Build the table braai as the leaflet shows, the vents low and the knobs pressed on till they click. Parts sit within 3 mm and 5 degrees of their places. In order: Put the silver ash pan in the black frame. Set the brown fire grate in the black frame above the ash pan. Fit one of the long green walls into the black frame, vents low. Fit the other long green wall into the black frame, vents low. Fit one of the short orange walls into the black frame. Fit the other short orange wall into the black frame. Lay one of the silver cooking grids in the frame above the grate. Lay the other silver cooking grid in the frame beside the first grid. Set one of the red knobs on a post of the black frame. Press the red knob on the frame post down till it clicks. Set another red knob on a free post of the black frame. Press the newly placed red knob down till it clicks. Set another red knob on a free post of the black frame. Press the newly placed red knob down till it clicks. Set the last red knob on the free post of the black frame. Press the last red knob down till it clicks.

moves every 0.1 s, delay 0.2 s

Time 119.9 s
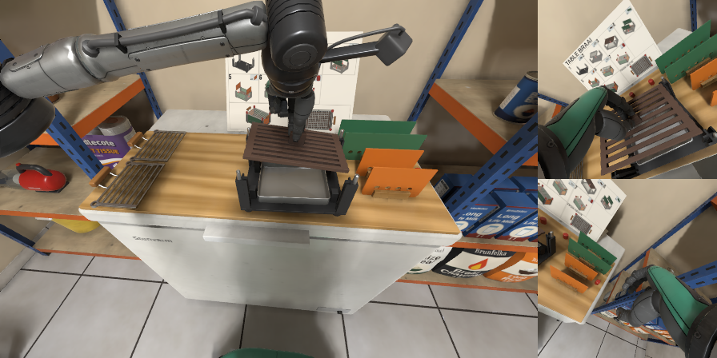C546 R602531319499600499510501599036t515521624i524572625m506573625r490541566l479539560e624513219 L513552340503600505491505400000t515462623i524446625m506446625r490457556l478459551e424518304 E505536

hold
hold
hold
L500496499
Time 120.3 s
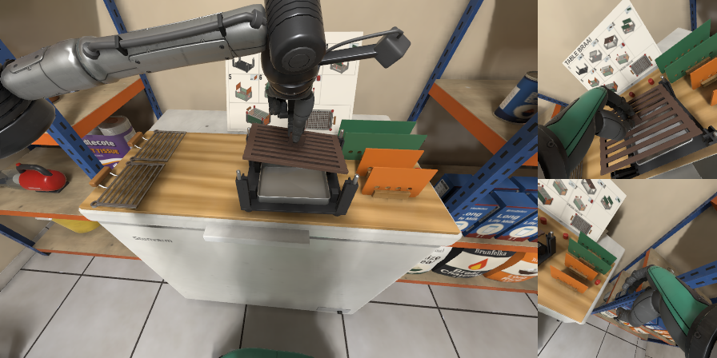C546 R602531319499600500510501599036t515521624i524572625m506573625r490541566l479539560e624513219 L513552340503600505491505400000t515462623i524446625m506446625r490457556l478459551e424518304 E505536

L500495498
hold
hold
hold
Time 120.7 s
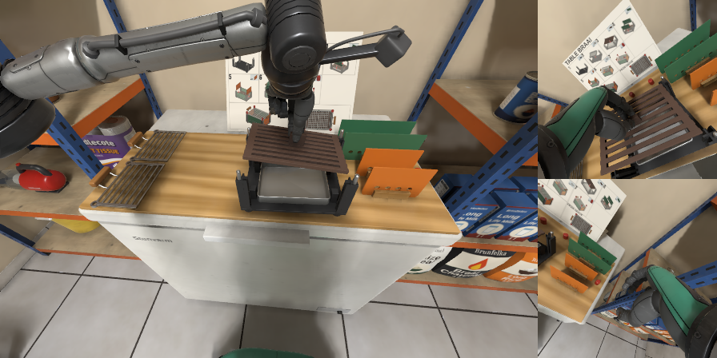C546 R602531319499600500510501599036t515521624i524572625m506573625r490541566l479539560e624513219 L513552340503600505491505401000t515462623i524446625m506446625r490457556l478459551e424518304 E505536

L499495499500500498500
L498494499501500496500
L497492499502499494500
L497491498502499493500
L497492498502499493500
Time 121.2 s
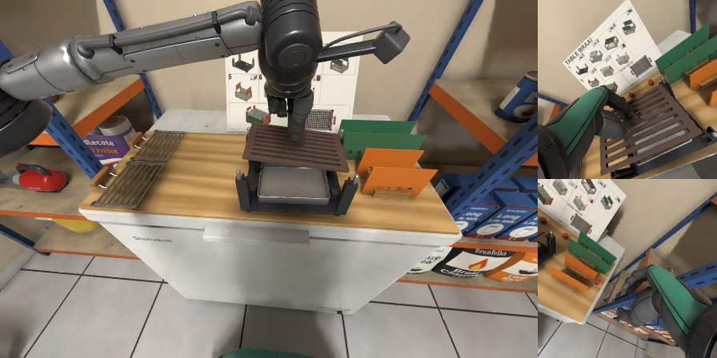C546 R602531319499600499510501599036t515521624i524572625m506573625r490541566l479539560e624513219 L512552340505600505491505401000t515462623i524446625m506446625r490457556l478459551e423518304 E505536

L498495498502500494500
L499498499
L500499499500500499500
hold
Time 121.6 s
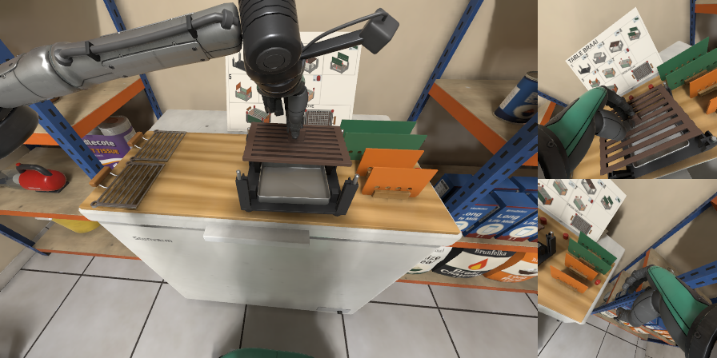C546 R602531319499600500510501599036t515521624i524572625m506573625r490541566l479539560e624513219 L512550340515599508493509401000t515462623i524446625m506446625r490457556l478459551e418520303 E505536

Lt509449460i492531480m497529479
hold
hold
L499498499500500499500
